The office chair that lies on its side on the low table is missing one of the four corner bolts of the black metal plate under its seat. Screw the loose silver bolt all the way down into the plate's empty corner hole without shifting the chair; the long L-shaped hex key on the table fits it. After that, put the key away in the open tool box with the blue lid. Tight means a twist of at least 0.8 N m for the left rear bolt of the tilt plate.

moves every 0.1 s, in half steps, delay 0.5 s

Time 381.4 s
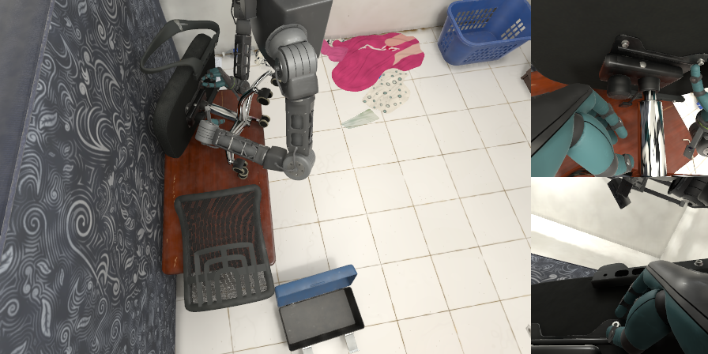C570 R435790470412479458516402515006t517534623i515566625m507544567r490540560e480759547 L453793421553563558582446483022t515471624i521434626m504434625r488434622e532745355

R504488502600510463500t502506500
R500488494603510464500m500501502
R499488490590508467500t501503500m500501501
R502490490573504472500e549466537
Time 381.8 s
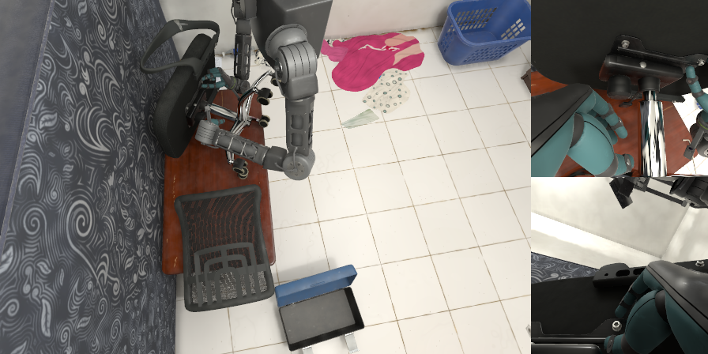C570 R435790470411483458514401509016t513523625i515566625m506543572r490540565e481758549 L453793421553563558583446483022t515471624i521434626m504434625r488434622e532746355

R502492493566504476500
R500494494563506476500
R499494493560506478500e536510480
R498494491559504480500e491522474
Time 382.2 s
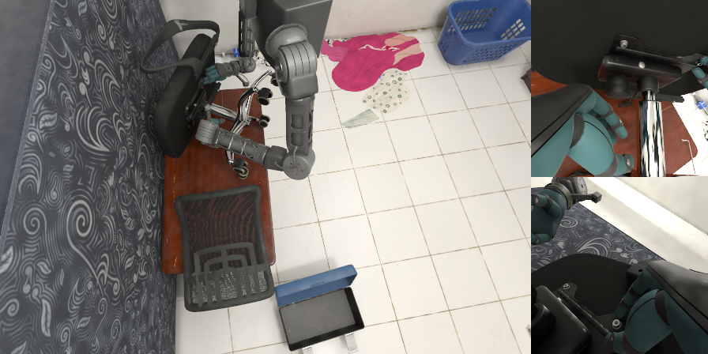C570 R436790470409530470489415448011t515527625i515565625m506543574r490540566e484745573 L453793422553563558583446483022t515471624i521434626m504434625r488434622e532746355

R496496493560504478500e465536464
R496500493569506473500e476554434
R498502491579508470500e493566399
R497504487590508467500
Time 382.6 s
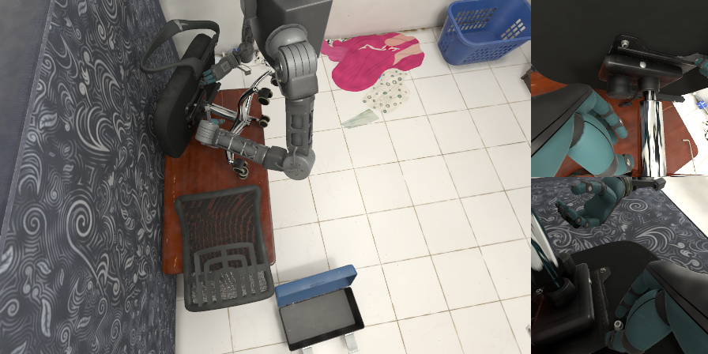C570 R436790470417555496473454416010t515529625i515565625m506544574r490540566e495741577 L453793422553563558582446483022t515471624i521434626m504434625r488434622e532745354

R493506488600508463500
R489506491595508464500
R493502495560506476500
hold
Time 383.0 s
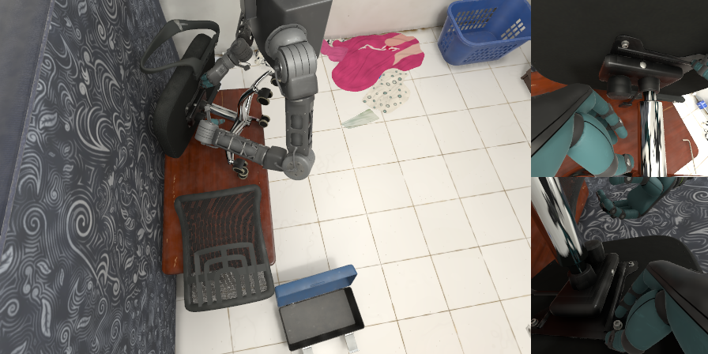C570 R435789470426563526465497406010t515529625i515565625m506544574r490540566e493748569 L453793422553563558583446483022t515471624i521434626m504434625r488434622e532746354

R499502508
hold
Rt500506500i500497501
R496500501
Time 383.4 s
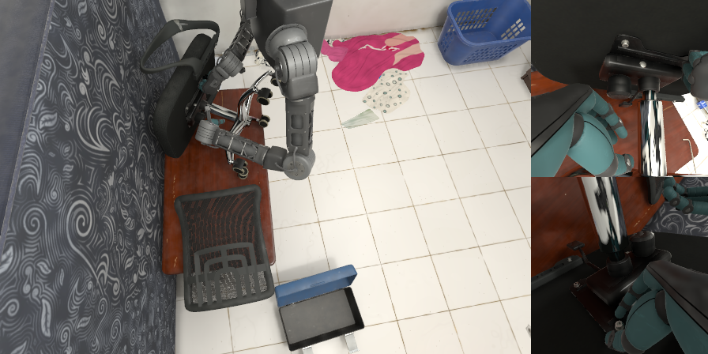C570 R435789469443548567467561428010t515529625i515564625m506544574r490540566e491761539 L453793421553563557583446483022t515471624i521434626m504434625r488434622e532745355

Rt500506499i500496500
Rt500506500i501494500
Rt500505500i500499500
Rt500504500
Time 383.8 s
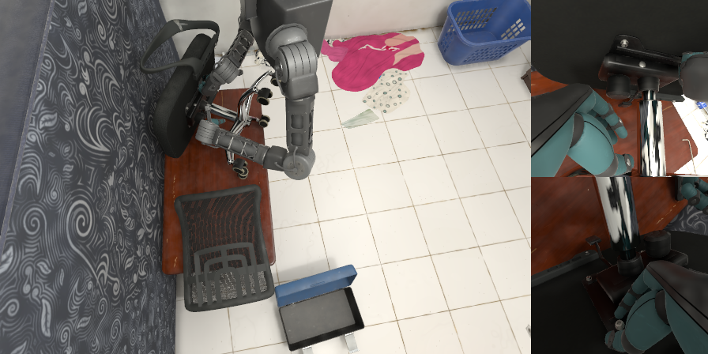C570 R435789469446543572469570435009t515529625i515563625m506544574r490540566e490762534 L453793422553563558582446483022t515471624i521434626m504434625r488434622e532745355

R497498503494500502500t500506499i500500499
R498496504475498511500t500504498i501493498
R500496506454496517500t500507497i502488497m500500498r500500498
R502496509444494521500t500511496i503484495m500500497r500500497
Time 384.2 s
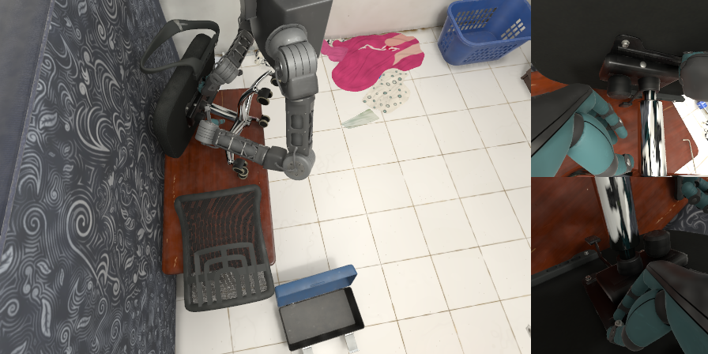C570 R435789469446544572469569435001t515536624i516559626m506544574r490540566e490762534 L453793421553563558583446483022t515471624i521434626m504434625r488434622e532745355

R502496509444494521500i502485495m500500497
R502496506444494521500i502486495m500500497r500500497
R502496506443494522500m500500497r500500497
R501496507443494522500m500500497
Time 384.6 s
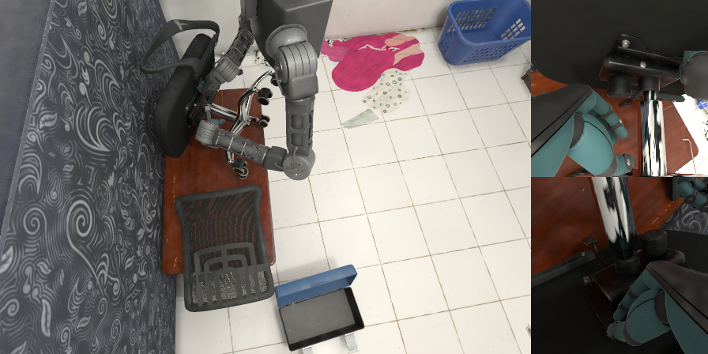C570 R435789469445547569467564431000t516539625i516560626m506544575r490540566e490761537 L453793421553563558583446483022t515471624i521434626m504434625r488434622e532745355

R499498508443494522500m500500497r500500497e493450579
R499498508443494522500
R499498508444494523500m500500497r500501497
R501500507446494522500e492468538
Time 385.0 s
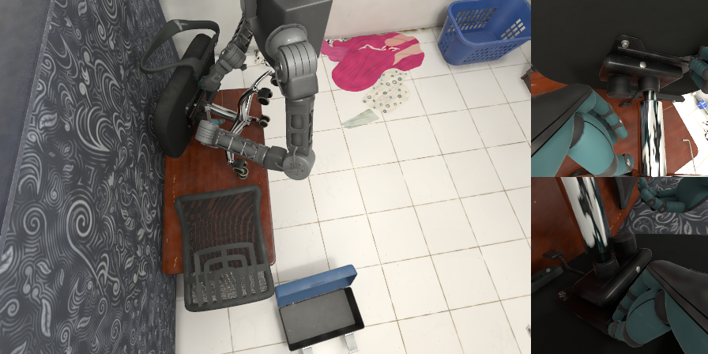C570 R435789470435561546464528411000t515540624i516558626m506544571r490540563e493755556 L453793421553563558583446483022t515471624i521434626m504434625r488434622e532745355

R501502507444494521500m500500497
R499502508443494522500m500500497r500501499
R499502508443496522500
R501502507443494522500
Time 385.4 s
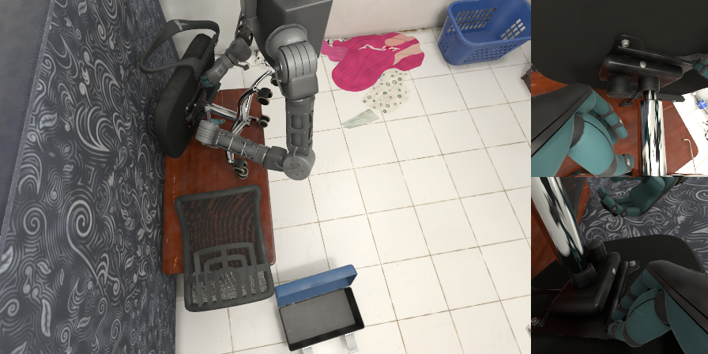C570 R435789470423562514468481407000t516540624i517558626m506544567r490540559e493743575 L453793421553563558583446483022t515471624i521434626m504434625r488434622e532745354

R501502507443494522500m500501499r500501499
R499502508443494522500
R500504506443496522500
R500504506443496522500
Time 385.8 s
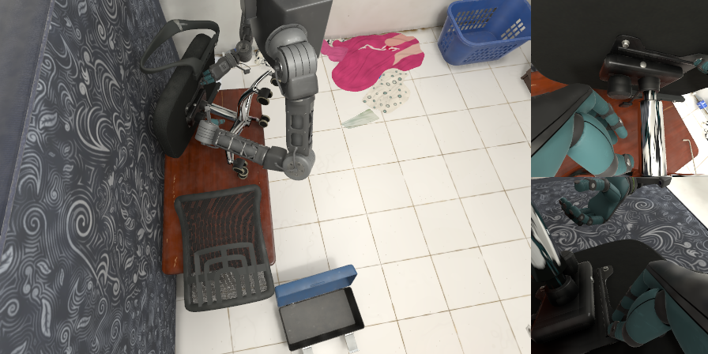C570 R435790470416553491476448418000t516539624i517558626m506544564r490541557e490740578 L453793421553563558583446483022t515471624i521434626m504434625r488434622e532745354

R498506507443496522500
R498506507443496522500
R491506505443496522500i500493498
R491506505443496522500i500492497
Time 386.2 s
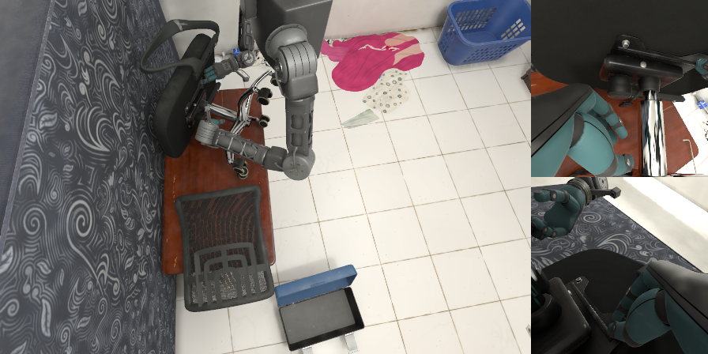C570 R435790470411533470489418444000t516539624i517557626m506545563r490543556e485744575 L453793421553563557583446483022t515471624i521434626m504434625r488434622e532745355

R491506505449498520500i501492497
R491502505469500513500
R491500505488502505500
hold
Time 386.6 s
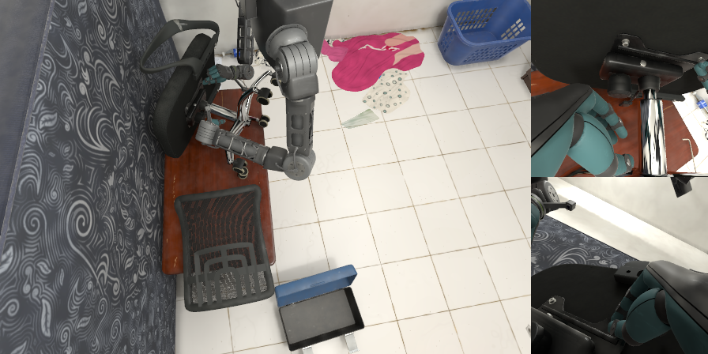C570 R436790470409505458503402481000t517541624i517552624m506545562r490543556e482752563 L454793421553563557582446483022t515471624i521434626m504434625r488434622e532745354

hold
Ri500493497
Rt499502498i500499499m500500502r500499503
R491500505t499493500i499508501m500498505r500498508
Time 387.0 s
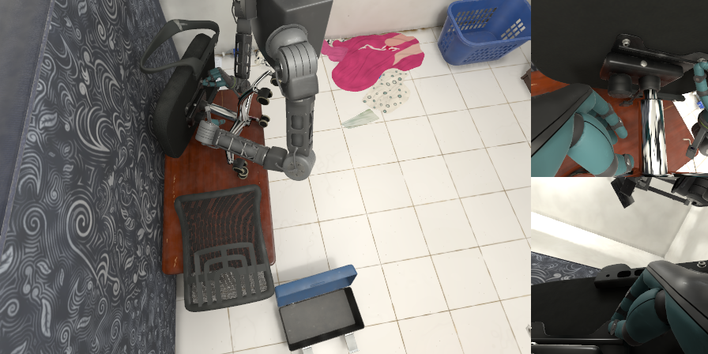C570 R436790470412480457516402514000t517541624i517552624m506545562r490543556e481759547 L453793421553563557582446483022t515471624i521434626m504434625r488434622e532745354

Rt498488501i498513501m500499508
R491498505i498514501m500499506r500499506
Rt499493501i497515502r500500504
Rt499496500i499506501m500500502
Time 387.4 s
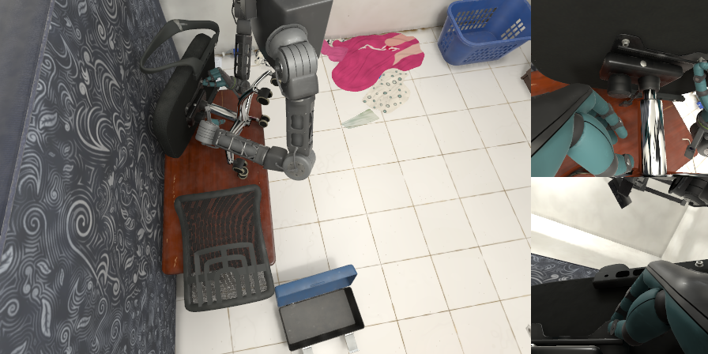C570 R436790470412480457515402514000t517541624i517552624m506545562r490543556e481759547 L453793421553563558582446483022t515471624i521434626m504434625r488434622e532745354

Ri499500500m500500502
R499500498i500497500m500500502
R502500499m500500502
R504498499510502497500m500500502
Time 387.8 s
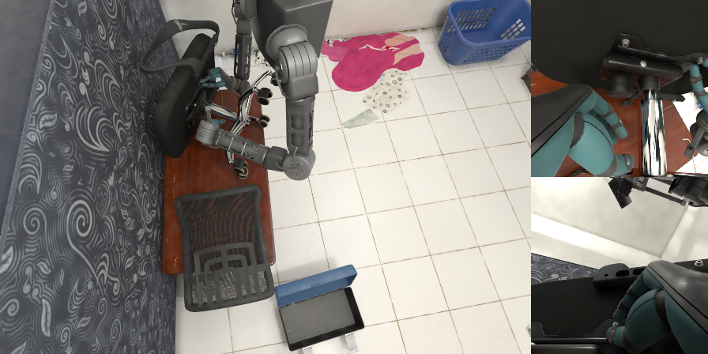C570 R435790470412480458516402514006t516532624i516561625m506544570r490541564e481759547 L453793421553563558582446483022t515471624i521434626m504434625r488434622e532745355

R506494498544506484500t498499500
R507490499575508471500t499500500
R505488503595508464500t500501500
R502488499604510462500
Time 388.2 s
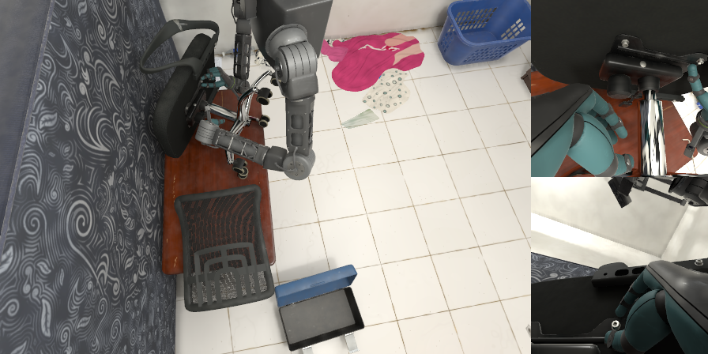C570 R435790470411480458516402514011t516529624i515566625m507543572r490541566e481759547 L453793421553563558583446483022t515471624i521434626m504434625r488434622e532745355

R499488493597508466500
R503488487579506470500e543458548
R502492490568504475500e558476522
R502494493563504476500e564492501
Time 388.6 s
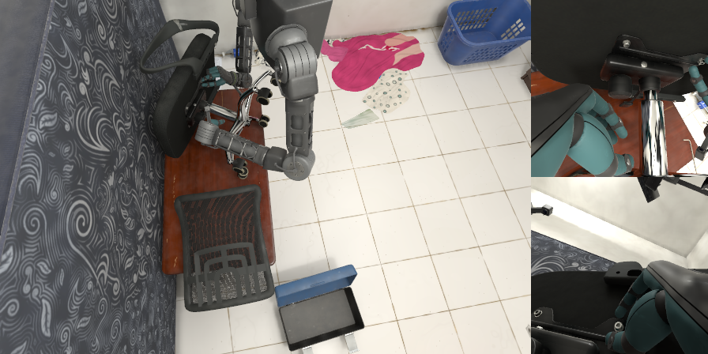C570 R435790470409500459505401487011t514528624i515565626m507543574r490541566e482754560 L453793421553563558583446483022t515471624i521434626m504434625r488434622e532745354

R499494496560504478500
R498494494559506480500e515518477
R496496493557506481500e471530469
R495498491563506479500e465544451
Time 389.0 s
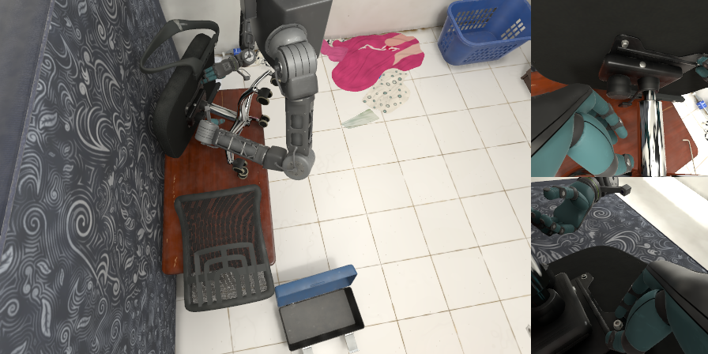C570 R435790470412543481481431431010t515529624i515565626m507543574r490541566e488742577 L453793421553563558583446483022t515471624i521434626m504434625r488434622e532745355

R495500491572506474500e486558421
R499502490581506469500e497568388
R497506490591508465500
R489506491601510462500
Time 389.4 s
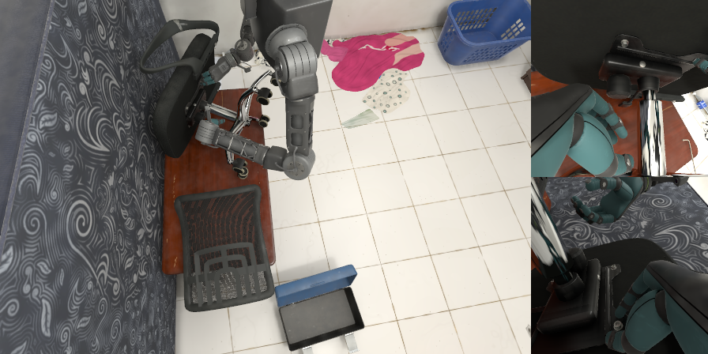C570 R436789470421561510469474409010t515529624i515565626m507543574r490541566e495744574 L453793421553563558582446483022t515471624i521434626m504434625r488434622e532745355

R489502491582508468500
R495500497544504481500
Ri500502500
hold
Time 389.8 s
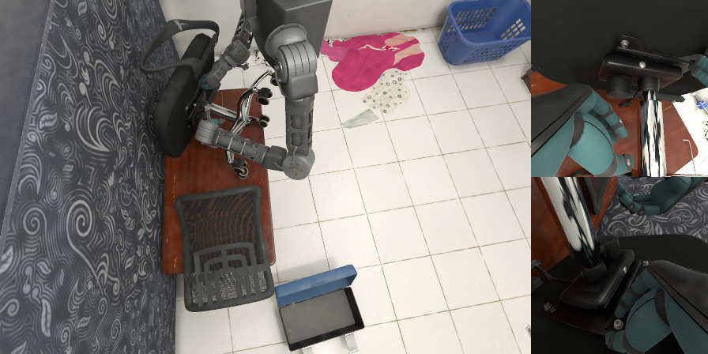C570 R435789470432561540464519409010t515529624i515565626m507543574r490541566e493753560 L453793422553563558583446483022t515471624i521434626m504434625r488434622e532745355

Rt500501500i500501500
Rt500505500i500497501
R496500498
Rt500505500i500497500
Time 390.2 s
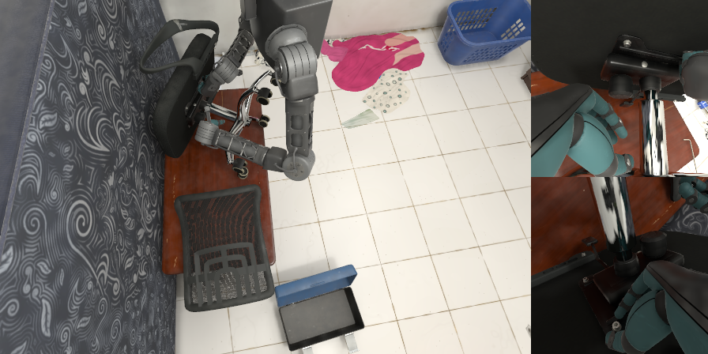C570 R434789468446544572470570435009t515529624i515563625m507543574r490541566e490762534 L453793421553563557583446483022t515471624i521434626m504434625r488434622e532745354

Rt500505500i501494500
Rt500504500i500499500
Rt500505500
Rt500505500
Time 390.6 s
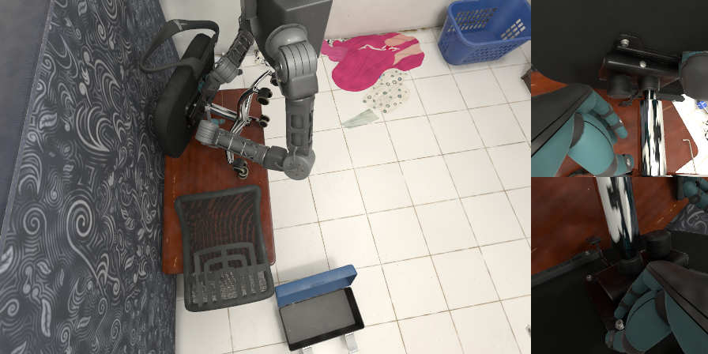C570 R434789469446544572469570435008t515530624i516562625m507543574r490541566e490762534 L453793421553563558583446483022t515471624i521434626m504434625r488434622e532745355

Rt500505500
Rt500502499i501495499
Rt500505497i502491497m500500499r500500498
Rt500509496i502487496m500500497r500500497
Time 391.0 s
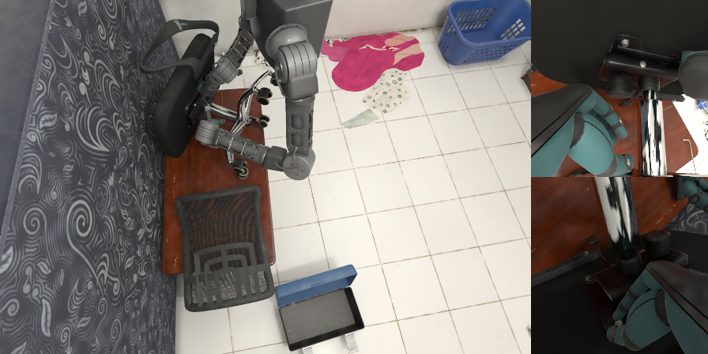C570 R434789469446544572469570435000t515536624i516559626m507544574r490541566e490762534 L453793421553563558583446483022t515471624i521434626m504434625r488434622e532745355

Rt500510496i502487495
Rm500500497r500500497
Rm500500497r500500497
Ri501489496m500500497
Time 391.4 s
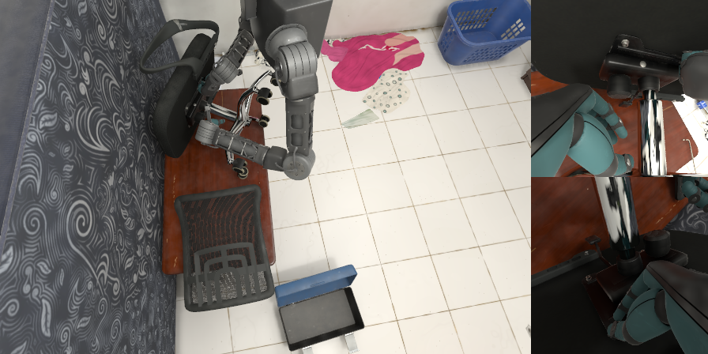C570 R434789469446544572469570435000t516539625i516560626m507544574r490541566e490762534 L453793421553563558583446483022t515471624i521434626m504434625r488434622e532745355

Rt500507498i501491497m500500497r500500497
R494494500485500507500t500508498i501492498m500500497
R494494502465498514500m500500497r500501497
R495494507450494521500t500508497m500500497r500501497
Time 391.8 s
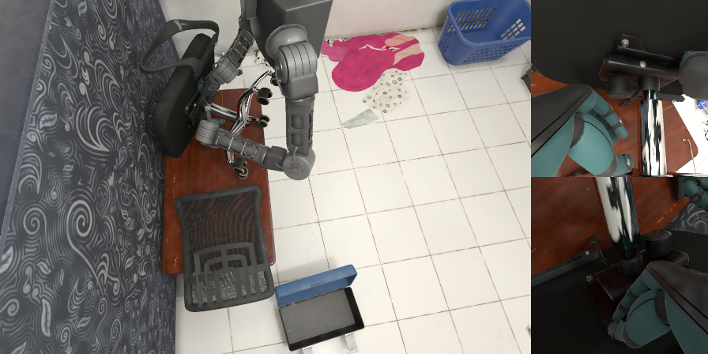C570 R434789469446544572469570435000t516540623i517557625m507544571r490541562e490762534 L453793421553563558582446483022t515471624i521434626m504434625r488434622e532745355

R495494507446494522500m500500497
R495494507443494522500t500510497i500494498m500501498r500501498
R495496507443494522500m500501498
R494496508441494523500
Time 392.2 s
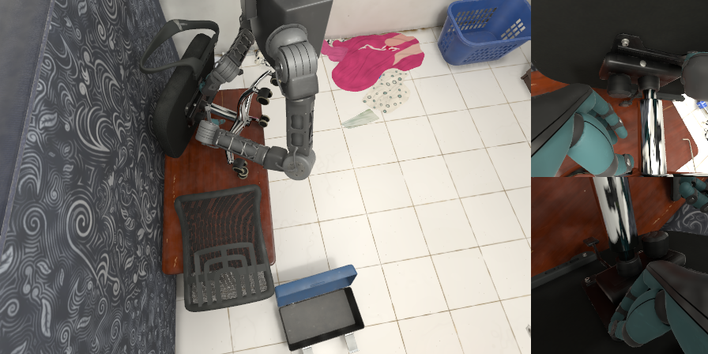C570 R435789469445547569468565431000t516541624i518551623m507544567r490541559e491762535 L453793421553563558582446483022t515471624i521434626m504434625r488434622e532745355

R492496509441494523500
R492496509443494522500e495450575
R491496508444496523500e493456560
R491496508444496523500e492464546
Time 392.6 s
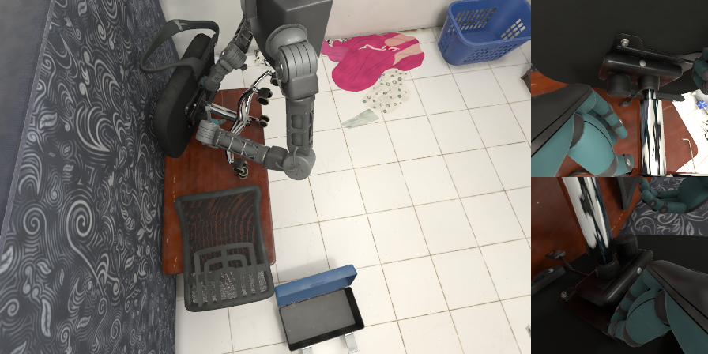C570 R435789470435561546465530411000t516541624i517552624m507544564r490542556e494756553 L454793421553563558582446483022t515471624i521434626m504434625r488434622e532745355

R492496509444494523500e487470534
R491498511444494523500e475482523
R491498511443496522500
R491500511441496523500
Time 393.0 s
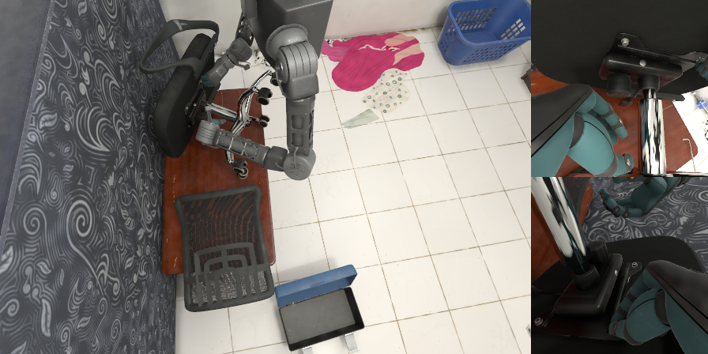C570 R436790470425564518467488406000t515542624i517552624m507545563r490543556e494746571 L454793421553563558582446483022t515471624i521434626m504434625r488434622e532745354

R491500511441496523500
R491500511442494525500
R491500511444494523500
R491502511443496522500
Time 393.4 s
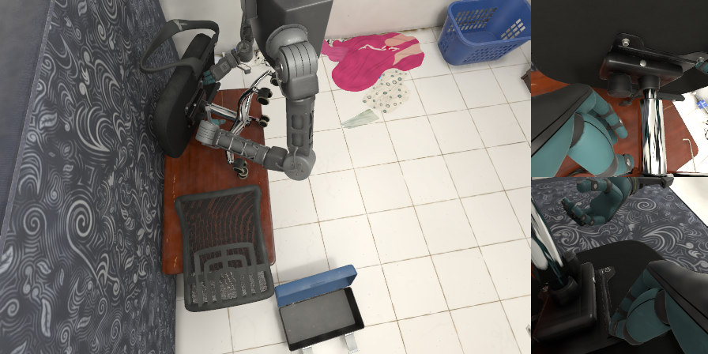C570 R436790470416554492475449418000t515541624i517552624m507545563r490543556e492740578 L454793421553563558582446483022t515471624i521434626m504434625r488434622e532745354

R491504511443496522500
R489504509443496522500
R489506509443496522500
R489506509443496522500
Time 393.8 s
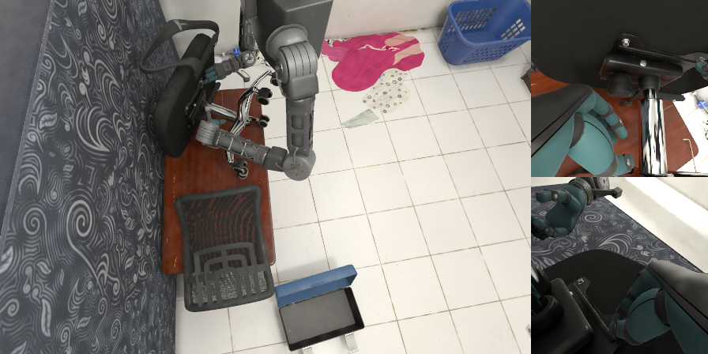C570 R436790470411533470488418444000t515541624i517552624m507545563r490543556e486743576 L454793421553563557582446483022t515471624i521434626m504434625r488434622e532745354

R488506507444496521500
R490504506458498515500
R491502508478500508500
hold
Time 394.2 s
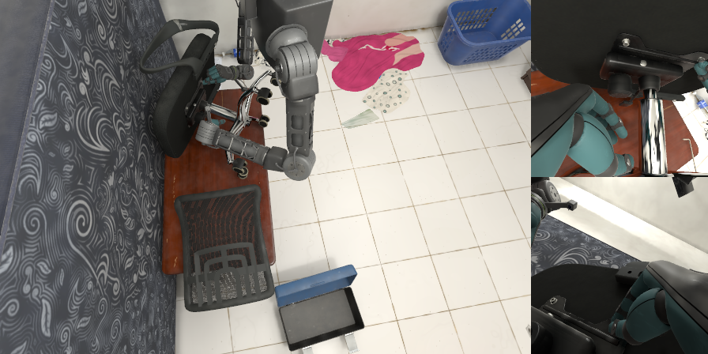C570 R436790470409506458503402480000t516541624i517552624m507545563r490543556e483751565 L454793421553563557582446483022t515471624i521434626m504434625r488434622e532745354

hold
hold
Rt501507497i501496498m500500501r500500501
Rt500499499i500503500m500498504r500499505
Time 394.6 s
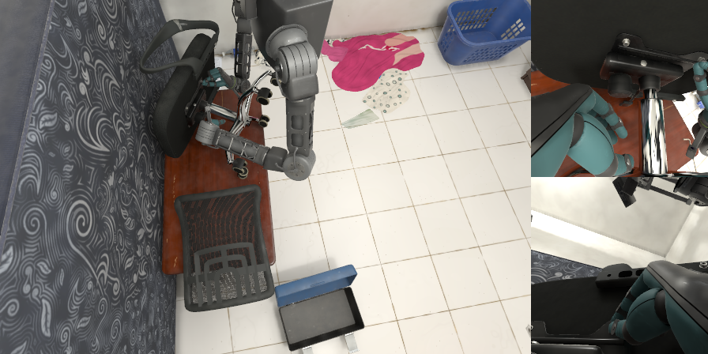C570 R436790469412481457515402513000t516541624i517552624m507545563r490543556e481758549 L453793421553563557582446483022t515471624i521434626m504434625r488434622e532746354

R489500509t499490500i498511501m500497507r500498508
Rt499488500i498513501m500499506r500499507
Rt499489501i497515502m500500504r500499506
R492498506500502500500t500494500i498514502m500500503
Ri499504501m500500502
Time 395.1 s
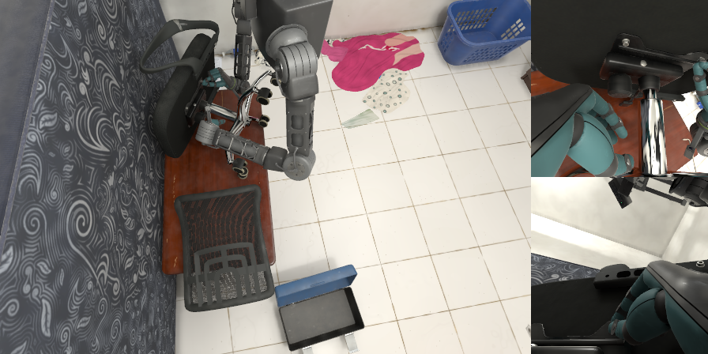C570 R436790470412480457515402514000t516541624i517552624m507545563r490543556e481759547 L453793421553563557582446483022t515471624i521434626m504434625r488434622e532746354

Rt498499500i500499500m499500502
R500500497m499500502
R502500499t498499501
R504498499522502492500m500501502
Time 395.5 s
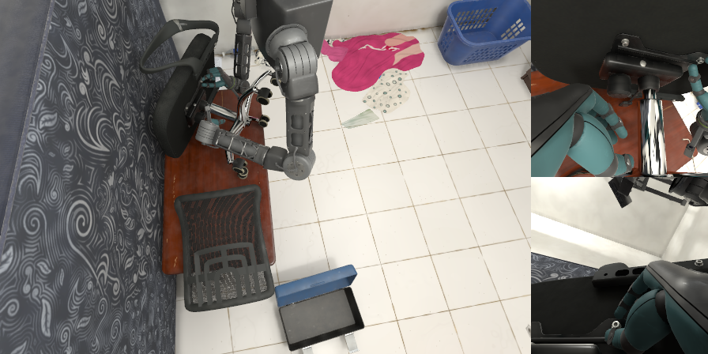C570 R435790471412480458516402514009t516529624i515565625m507543570r490541565e481759547 L453793421553563558583446483022t515471624i521434626m504434625r488434622e532745354

R506494498557506478500
R506488500586508469500t499500500i500499500
R504486502600510463500t500501500
R500486497603510464500t501501499
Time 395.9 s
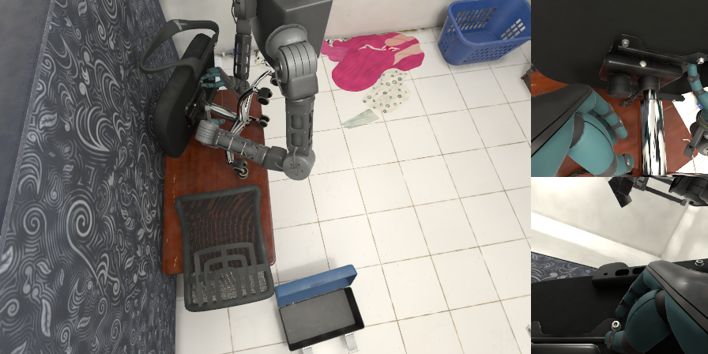C570 R435790470411480458516402514011t515528624i515566625m506542573r490540566e481759547 L453793421553563558583446483022t515471624i521434626m504434625r488434622e532745354

R502488490590506467500
R504490489573504472500e552466537
R502492493563504476500e567482512
R502494496560506478500e570496493
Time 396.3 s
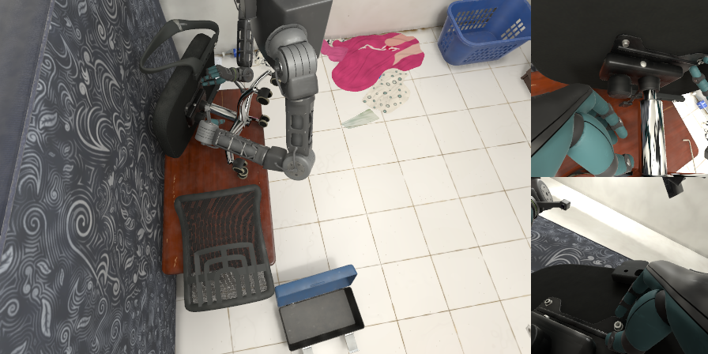C570 R435790470408511461500404472012t514527625i515566625m506543574r490540566e483752562 L453793421553563558583446483022t515471624i521434626m504434625r488434622e532745354

R498494494559506480500e544508481
R496494493559504480500e502522475
R495496491559504480500e462532470
R496500493568506475500e444550445
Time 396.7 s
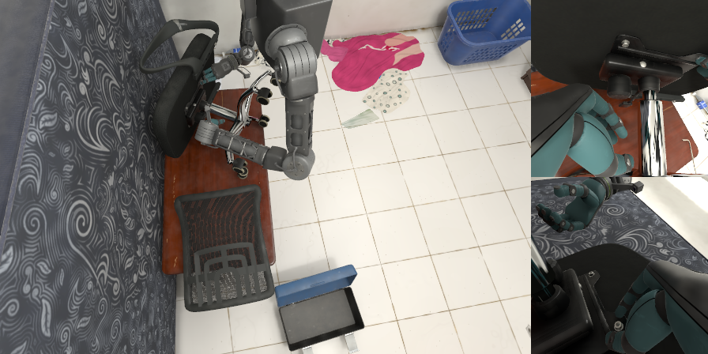C570 R435790470414548485478438424011t515528624i515565625m506543574r490540566e490741577 L453793421553563558583446483022t515471624i521434626m504434625r488434622e532746354

R495502491582508470500e460568406
R495504488593508464500e481578362
R494506487603510461500e485574327
R494504490597508463500
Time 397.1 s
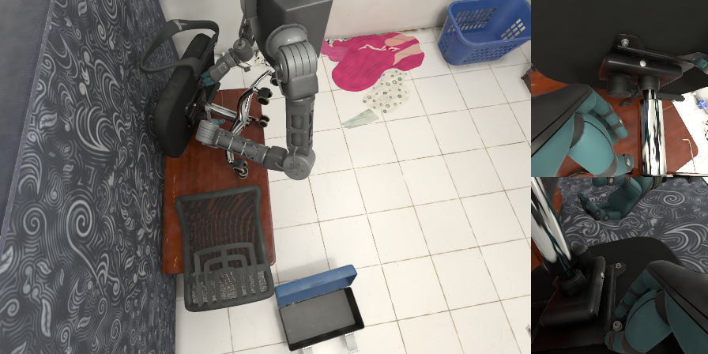C570 R435789470422561512468477408011t515528624i515565625m506543574r490540566e498743574 L453793421553563558583446483022t515471624i521434626m504434625r488434622e532745355

R495500494560506476500
R497500503524504491500
hold
hold
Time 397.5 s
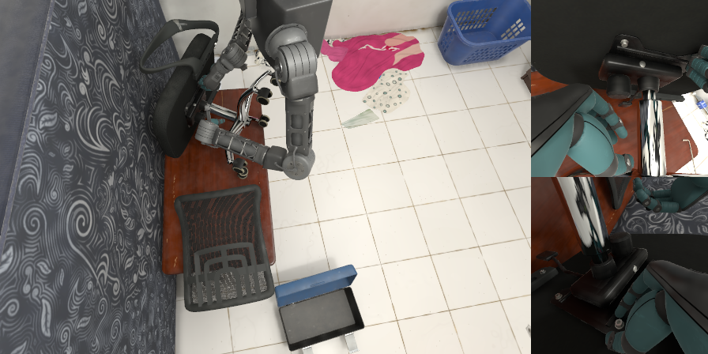C570 R435789470437558551464537414011t515528624i515565625m506543574r490540566e490755557 L453793421553563557583446483022t515471624i521434626m504434625r488434622e532745355

R512502495500500500500
R528502490500498500500
R547502500503488500500
R557500518507478502500
